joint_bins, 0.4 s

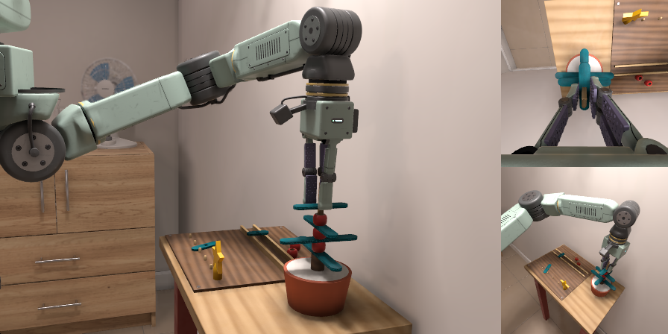R joints -18 110 80 88 70 100 106, 688 -261 173, 0 0 -100, -1 100 0, 18. Torso joints 583. Base. Camera 392 -959 353, 25 95 -18, 97 -25 3

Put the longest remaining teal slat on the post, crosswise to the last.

128 126 130 130 129 126 127 72 128 128 128 128
